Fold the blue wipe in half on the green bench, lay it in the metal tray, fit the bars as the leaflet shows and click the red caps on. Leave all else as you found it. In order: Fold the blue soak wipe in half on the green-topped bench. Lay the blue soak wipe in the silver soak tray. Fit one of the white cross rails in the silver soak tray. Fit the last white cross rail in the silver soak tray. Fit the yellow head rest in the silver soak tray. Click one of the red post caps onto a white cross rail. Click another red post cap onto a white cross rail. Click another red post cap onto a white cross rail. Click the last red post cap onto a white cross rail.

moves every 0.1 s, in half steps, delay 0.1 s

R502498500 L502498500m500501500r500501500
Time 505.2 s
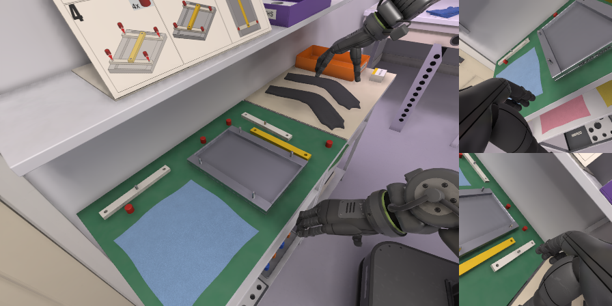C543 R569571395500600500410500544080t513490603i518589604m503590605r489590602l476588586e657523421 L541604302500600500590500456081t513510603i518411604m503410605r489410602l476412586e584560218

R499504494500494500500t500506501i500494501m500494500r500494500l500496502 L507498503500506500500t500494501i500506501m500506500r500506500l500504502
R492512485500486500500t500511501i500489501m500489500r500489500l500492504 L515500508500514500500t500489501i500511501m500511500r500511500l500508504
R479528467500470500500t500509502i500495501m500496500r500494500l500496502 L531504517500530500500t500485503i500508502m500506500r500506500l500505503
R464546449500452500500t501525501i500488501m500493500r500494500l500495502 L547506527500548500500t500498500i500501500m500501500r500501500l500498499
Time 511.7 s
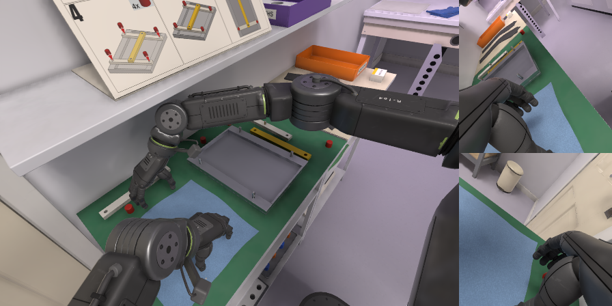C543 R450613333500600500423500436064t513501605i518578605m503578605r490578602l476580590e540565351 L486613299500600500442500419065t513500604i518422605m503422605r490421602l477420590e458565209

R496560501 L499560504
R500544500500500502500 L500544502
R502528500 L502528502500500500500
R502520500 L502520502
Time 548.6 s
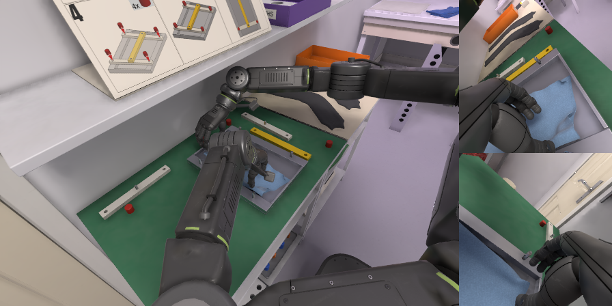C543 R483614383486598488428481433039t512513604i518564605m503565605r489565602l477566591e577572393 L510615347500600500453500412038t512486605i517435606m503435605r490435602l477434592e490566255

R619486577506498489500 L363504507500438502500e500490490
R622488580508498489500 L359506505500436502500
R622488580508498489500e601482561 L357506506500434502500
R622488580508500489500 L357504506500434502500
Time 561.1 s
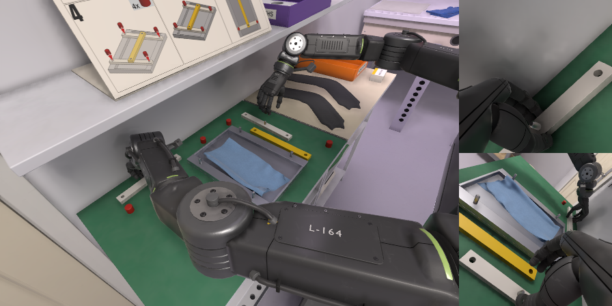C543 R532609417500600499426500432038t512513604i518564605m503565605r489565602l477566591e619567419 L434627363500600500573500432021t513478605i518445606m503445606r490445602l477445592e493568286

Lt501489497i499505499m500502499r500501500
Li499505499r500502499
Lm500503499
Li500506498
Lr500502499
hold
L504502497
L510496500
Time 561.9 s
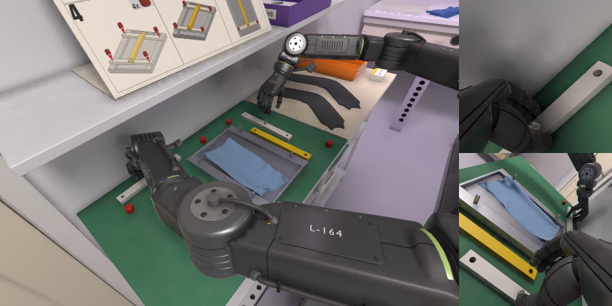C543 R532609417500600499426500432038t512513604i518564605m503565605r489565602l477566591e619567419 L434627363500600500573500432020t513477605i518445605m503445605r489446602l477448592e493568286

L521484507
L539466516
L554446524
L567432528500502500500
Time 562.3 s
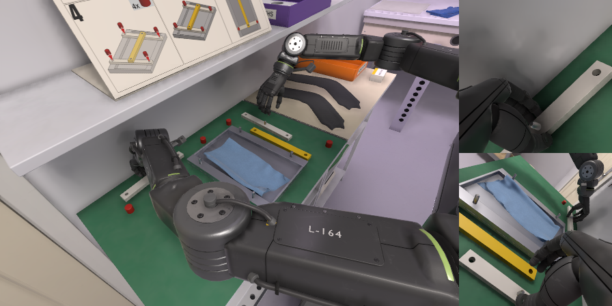C543 R532609417500600499426500432038t512513604i518564605m503565605r489565602l477566591e619567419 L438624365500600500573500432020t513478605i518445605m503445605r489446602l477448592e493567285

L576430533
L587440539
Re494500499 L596454544e504468516
L611472550500502500500e506476527
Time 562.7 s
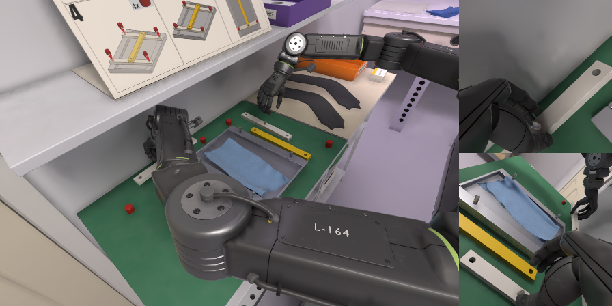C543 R532609417500600499426500432038t512513604i518564605m503565605r489565602l477566591e619567419 L450614371500600500573500432020t513478605i518445605m503445605r489446602l477448592e492561283

L620486554e510482539
L627494559e515490546
L627498559t499490498i500505499r500501500e519494556
L620502554500502498500e521500557
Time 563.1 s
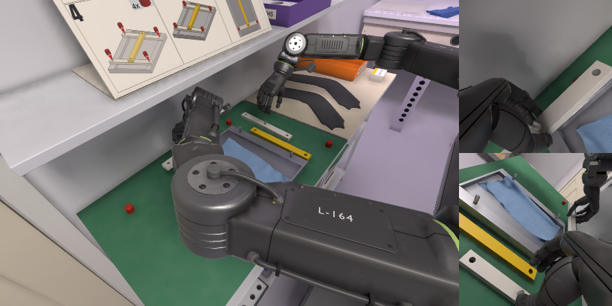C543 R532609417500600499426500432038t512513604i518564605m503565605r489565602l477566591e619566419 L469612380499600500572500431020t513478605i518445605m503445605r489446602l477448592e493557287

L607504548e522498551
L578508535
L550508523500502500500
L526504510
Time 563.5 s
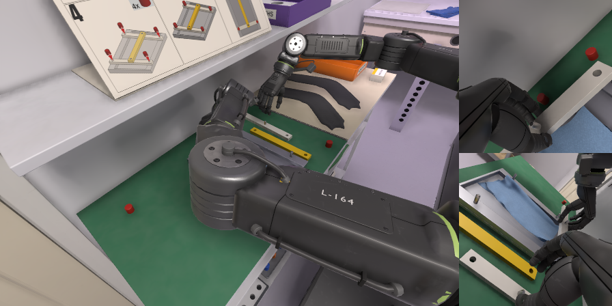C543 R532609417500600499426500432038t512513604i518564605m503565605r489565602l477566591e619567419 L486613388500600500572500431020t513477605i518445605m503445605r489446602l477448592e496557296

hold
hold
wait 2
L500500498
L500504498
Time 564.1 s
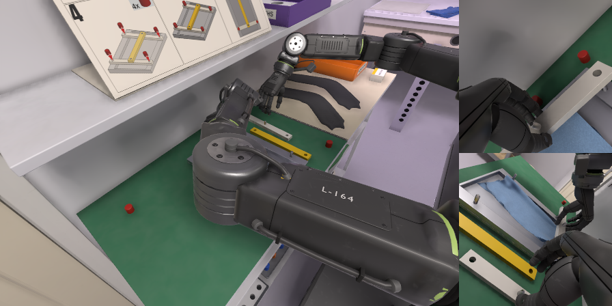C543 R532609417500600499426500432038t512513604i518564605m503565605r489565602l477566591e619567419 L488613389500600500572500430020t513477605i518445605m503445605r489446602l477448592e497557297

L500506498502500498500
L500506498
L500508498
L502510498
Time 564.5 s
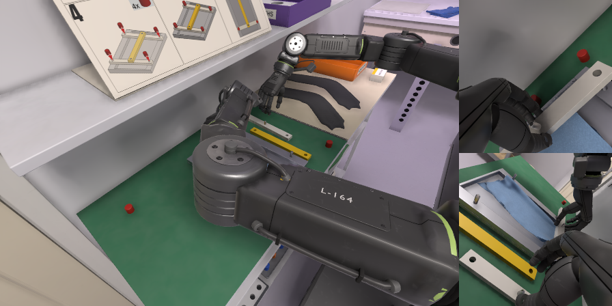C543 R532609417500600499426500432038t512513604i518564605m503565605r489565602l477566591e619567419 L488615389501600500572499430020t513477605i518445605m503445605r489446602l477448592e497558297

L502512498500502500500
L502512498
L502512498
L502512498
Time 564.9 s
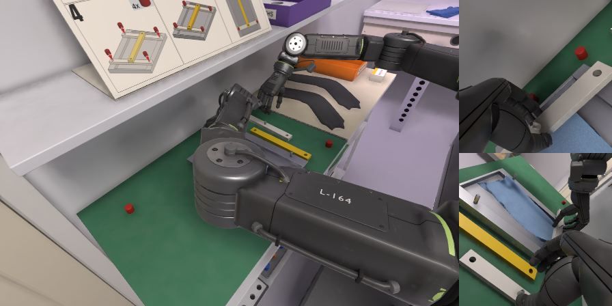C543 R532609417500600499426500432038t512513604i518564605m503565605r489565602l477566591e619567419 L488617389501600500571499430020t513477605i518445605m503445605r489446602l477448592e497559297

L502512498
L500512498
L500512498
L502512498
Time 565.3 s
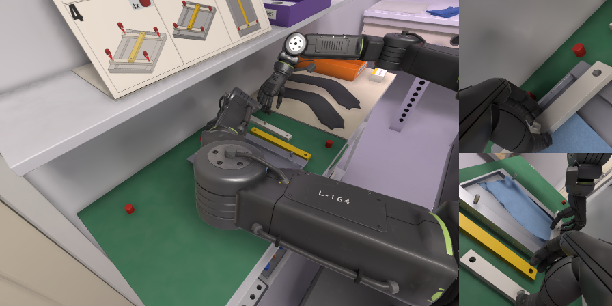C543 R532609417500600499426500432038t512513604i518564605m503565605r489565602l477566591e619567419 L488619389501600500571499430020t513477605i518445605m503445605r489446602l477448592e497560298

L502514498
L502512498
L502508498r501502499
hold
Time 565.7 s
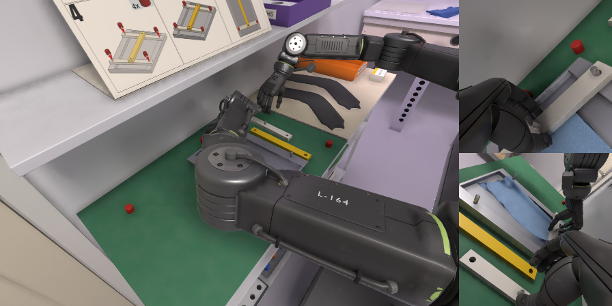C543 R532609417500600499426500432038t512513604i518564605m503565605r489565602l477566591e619567419 L488621389501600500571499430020t512477605i518445605m503445605r489446602l477448592e497561298

L502498498
hold
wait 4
R494512501500498500500 L501500496t500494499i500504499m500501500r500501500
R486528504500494500500 Lt500499500i500501500m500501500r500501500
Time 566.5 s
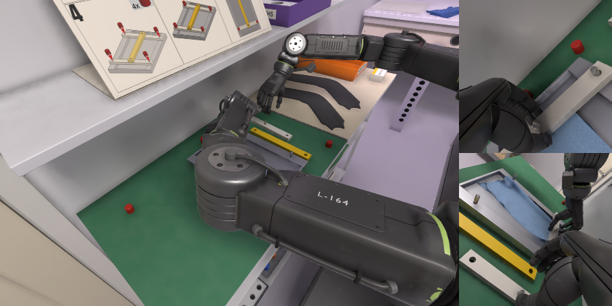C543 R532609417500600499426500432038t512513604i518564605m503565605r489565602l477566591e619567419 L488621389501600500571499430020t512477605i518445605m503445605r490446602l477448592e497562298

R477548508502490500500 Lt500501500i500499500m500499500r500499500l500499500
R473558508502488500500 L499498496t500502500i500498500m500498500r500498500l500498500
R477550506502490500500 L499490494500502500500t500502500i500498500m500498500r500497500l500497500
R486532502 L498478490500506500500t500503500i500497500m500497500r500497500l500497500
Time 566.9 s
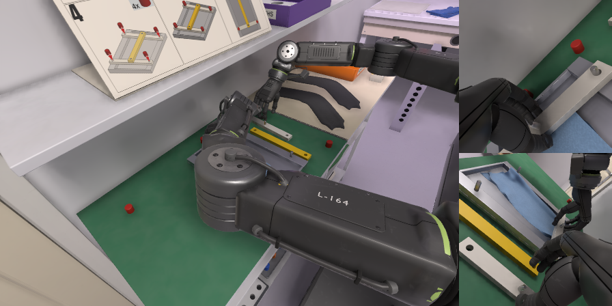C543 R528617419501600499430500428038t512513604i518564605m503565605r489565602l477566591e614570417 L488621389501600500571499429024t513479605i518443606m503443605r490444602l477447592e497562298

R494514501 L498458476500518500500t500507500i500493500m500493500r500493500l500491500
L496444460500530500500m500493500r500492500l500489500
L493442442500546500500l500489500
L489450429500556500500
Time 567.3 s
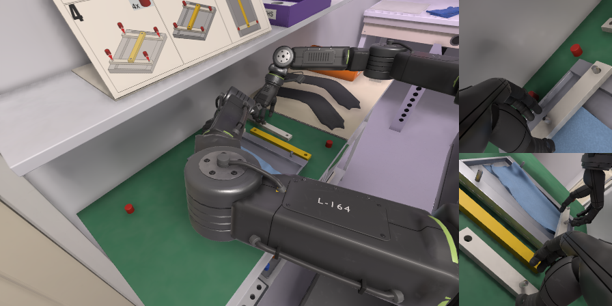C543 R527620419501600500431500427038t512513604i518564605m503565605r489565602l477566591e611572416 L487615385501600500563499422036t513485605i518436606m503437605r490437602l476437592e495559293

L488466421502564500500
L485480417502568500500e479498404
L487490415502568500500e486504407
L488494419500566500500e491506418
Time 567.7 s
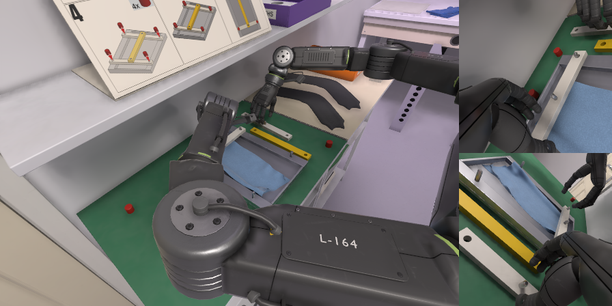C543 R527620419501600500431500427038t512513604i518564605m503565605r489565602l477566591e611572416 L485610373500600500531500405038t512486605i518435606m503435605r490435602l476433592e490557277

R502500498 L490496435500554500500
L493496453500540500500
L496498472
hold
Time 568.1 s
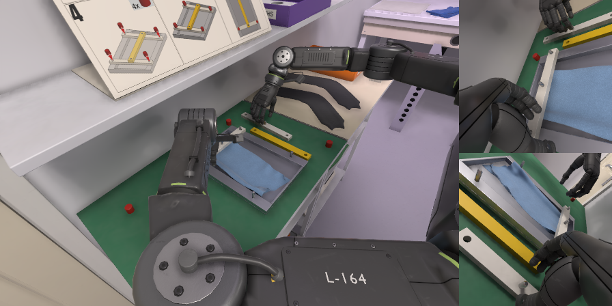C543 R527620419501600500431500427038t512513604i518564605m503565605r489565602l477566591e611573416 L483609363500600500502500400038t512486605i518435606m503435605r490435602l476433592e489558266

hold
hold
hold
R502504498500498502500t500505500i500495500m500495500r500495500l500494500
R502510498
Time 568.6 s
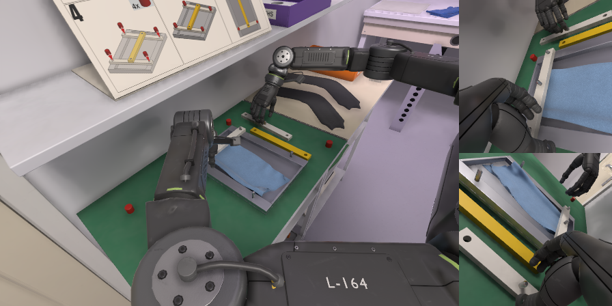C543 R527620419501600500431500427038t512513604i518564605m503565605r489565602l477566591e611573416 L483609362500600500500500400038t512486605i518435606m503435605r490435602l476433592e489558264

R502524498t500505500i500495500m500495500r500495500l500494500
R502534498t500504500i500495500m500495500r500495500l500495500
R502536498t500504500i500495500m500495500r500495500l500495500 L502498498500502500500
R502532500t500504500i500495500m500495500r500495500l500495500
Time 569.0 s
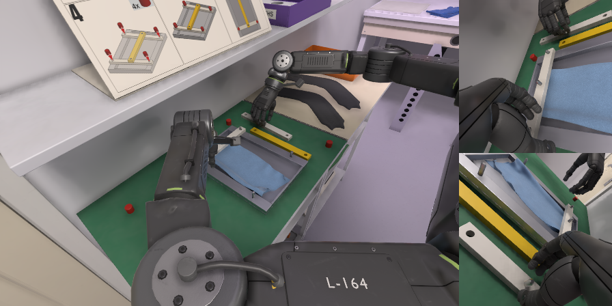C543 R527624419500600500432500427026t513519604i518558605m503558605r489558602l477559591e611574415 L483609362500600500500500400038t512486605i518435606m503435605r490435602l476433592e489558264

R502520500t500504500i500495500m500495500r500495500l500495500e495506495
Rt500499500i500498500m500495500r500495500l500495500e493500497
Rt500502499m500499499r500495500l500496500
Rt501508498i499496499m500499499r500499500 L502500500
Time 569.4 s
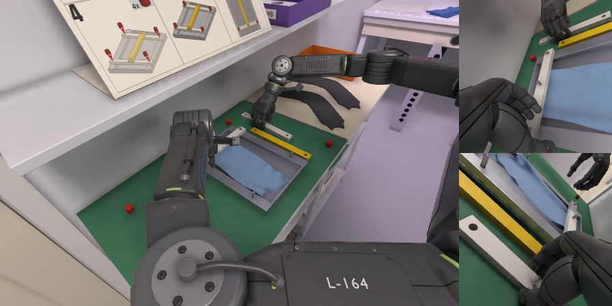C543 R526627419500600500432500427022t512519605i518554606m503553606r489553602l477552591e610576415 L483609361500600500499500400038t512486605i518435606m503435605r490435602l476433592e489558264

Rt501512497i499496498r500499500
Rt501511498
R502502500i500495498m500498499l500499500
Rr500498499
Rr500497499
R502500498500502500500
R503488493500506500500
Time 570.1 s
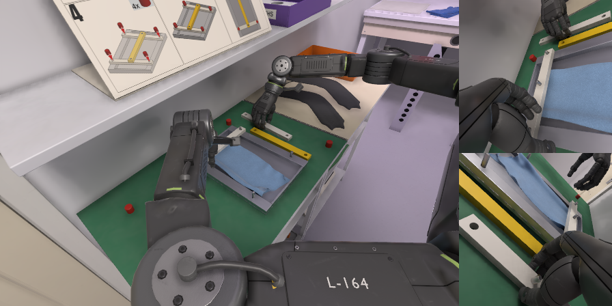C543 R527627419500600500432500427020t513521604i518554605m503554605r489553602l477550591e610576415 L483609361500600500499500400038t512486605i518435606m503435605r490435602l476433592e489558264

R502472486500510500500
R502446473500518502500
R500426462500524502500
R500424449500534502500
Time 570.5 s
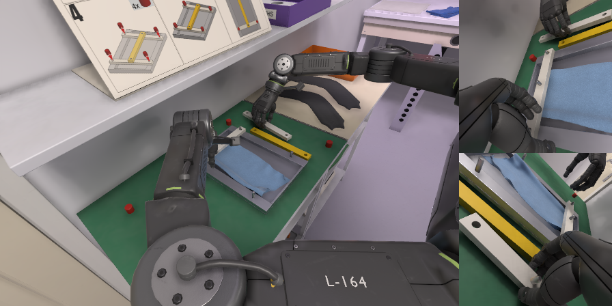C543 R526624417500600500429500430020t513521604i518554605m503554605r489552602l477550591e613574416 L483609362500600500499500400038t512486605i518435606m503435605r490435602l476433592e489558264

R500432435500542500500e530462514
R498456421500552500500t499510498i500495499e530460512
R498474409498560500500
R499490401498564500500
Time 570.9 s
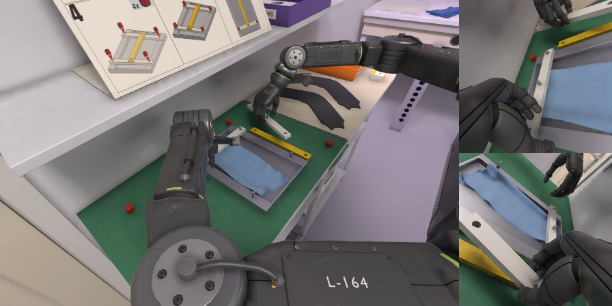C543 R526613408500600502415501448020t513521604i518554605m503554605r489552602l477550591e619568418 L483609361500600500499500400038t512486605i518435606m503435605r490435602l476433592e489558264

R500494395498566500500
R500496393498568500500
R498496393498570502500
R496498393498570502500
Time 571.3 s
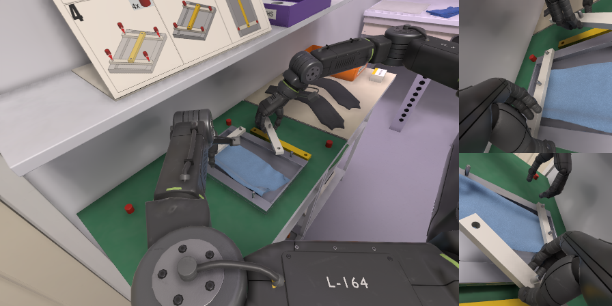C543 R526612391501600502402501482020t513521605i518554605m503554605r489552602l477550591e619563419 L483609361500600500499500400038t512486605i518435606m503435605r490435602l476433592e489558264

R496498395498570502500
R496498395498570502500e404484466
R496498395498570502500e387466451
R497500399500568502500t498509498m500498500e381440439
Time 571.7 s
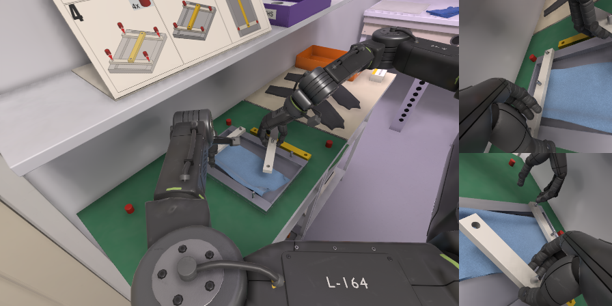C543 R525612374501600501402501522020t513521605i518554605m503554605r489552602l477550591e608563416 L483609361500600500499500400038t512486605i518435606m503435605r490435602l476433592e489558264

R498504405500562502500e383412425
R499506427500550502500e403408424
R500506449500536500500e429420432
R502504473500522500500
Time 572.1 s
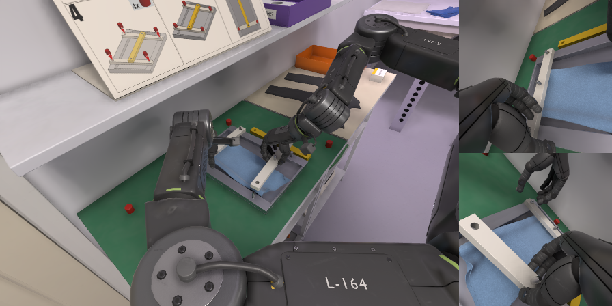C543 R524613358500600500416500554020t512521605i518554605m503554605r489552602l477550591e589551405 L483609361500600500499500400038t512486605i518435606m503435605r490435602l476433592e489558264

hold
hold
hold
hold
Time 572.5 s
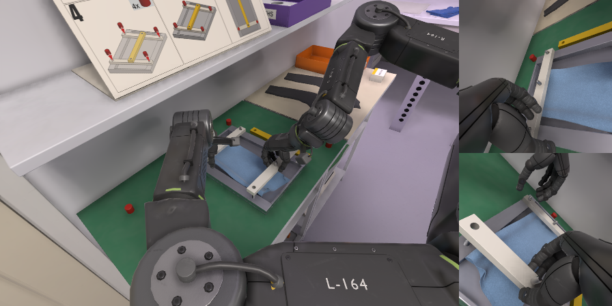C543 R524613355500600500422500562020t512521605i518554605m503554605r489552602l477550591e584545399 L483609361500600500499500400038t512486605i518435606m503435605r490435602l476433592e489558264

R502498500 L504498499
hold
hold
R502498502
Rr501497499
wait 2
R502500502
R502504502500498498500e500494498
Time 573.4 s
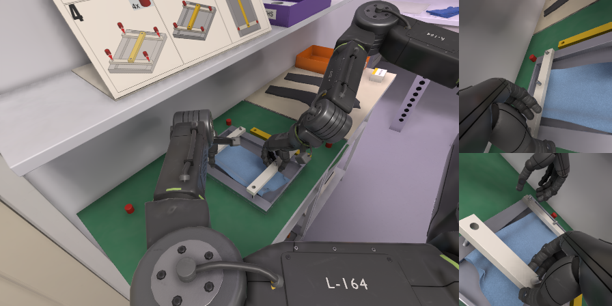C543 R524613355500600500422500562020t512521605i518554605m503554605r490552602l477550591e584545400 L483609361500600500499500400038t512486605i518435606m503435605r490435602l476433592e489558264

R501506504e497486492
R501506504499498496500e497480490
R500508502500498498500e497484492
R502510502e497484492
